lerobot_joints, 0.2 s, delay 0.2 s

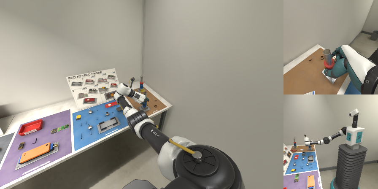R joints 56 15 33 -41 -108 161, 514 -532 115, 14 -63 -76, -98 -22 1, 32, tips 15 14 124, 15 79 125, 7 43 72, -10 40 62, -22 40 55. Torso joints 344. Base. Head -43 35. Camera 76 -65 638, 57 -56 -59, -69 -73 3
{"j1.pos": 56.1, "j2.pos": 14.5, "j3.pos": 33.5, "j4.pos": -41.3, "j5.pos": -108.3, "j6.pos": 161.4, "grip.pos": 33, "thumb_x.pos": 15.4, "thumb_y.pos": 14.3, "thumb_z.pos": 124.3, "index_x.pos": 15.2, "index_y.pos": 79.0, "index_z.pos": 125.4, "middle_x.pos": 6.6, "middle_y.pos": 43.0, "middle_z.pos": 72.2, "ring_x.pos": -9.8, "ring_y.pos": 40.0, "ring_z.pos": 61.9, "little_x.pos": -21.8, "little_y.pos": 39.9, "little_z.pos": 55.5, "t1.pos": 343.9, "forward.pos": 0.0, "left.pos": 0.0, "turn_left.pos": 0.0, "pan.pos": -43.4, "tilt.pos": 34.7}

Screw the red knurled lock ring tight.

{"j1.pos": 39.8, "j2.pos": 16.4, "j3.pos": 62.0, "j4.pos": -41.3, "j5.pos": -103.3, "j6.pos": 140.8, "grip.pos": 33, "thumb_x.pos": 15.3, "thumb_y.pos": 14.5, "thumb_z.pos": 124.3, "index_x.pos": 15.8, "index_y.pos": 78.6, "index_z.pos": 125.4, "middle_x.pos": 6.6, "middle_y.pos": 43.6, "middle_z.pos": 73.7, "ring_x.pos": -9.7, "ring_y.pos": 39.9, "ring_z.pos": 64.4, "little_x.pos": -20.9, "little_y.pos": 39.0, "little_z.pos": 58.7, "t1.pos": 343.8, "forward.pos": 0.0, "left.pos": -0.1, "turn_left.pos": 0.0, "pan.pos": -43.4, "tilt.pos": 34.7}
